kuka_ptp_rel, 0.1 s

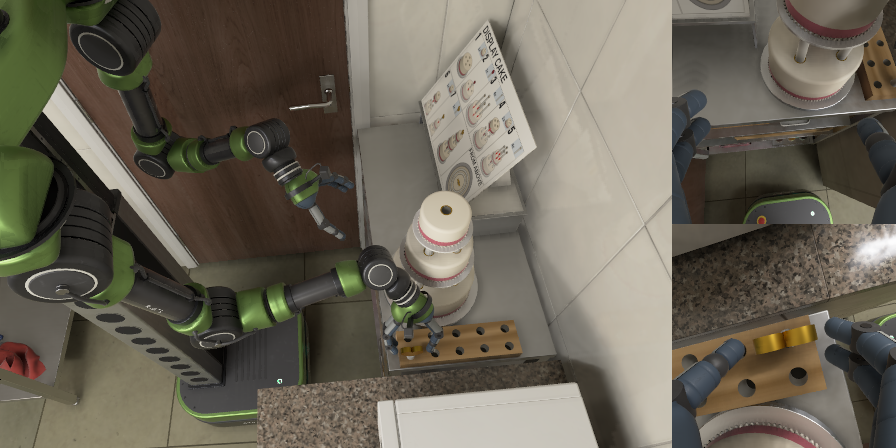R joints -12 9 89 141 65 18, 577 -244 87, -2 -45 -89, -99 16 -6, 62, tips 0 -40 146, 12 39 146, -12 39 146. L joints -20 -17 137 34 -73 87, 451 40 244, 69 -12 -71, -17 -98 0, 116, tips 0 67 145, 12 -66 147, -12 -66 147. Torso joints 755. Base. Camera 462 -544 1164, -3 51 -86, 99 -7 -8

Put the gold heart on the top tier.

R: PTP_REL {A1 0.04, A2 -0.02, A3 -0.03, A4 0.01, A5 -0.06, A6 0.00}
R: GRIP(62.4)
L: GRIP(115.9)
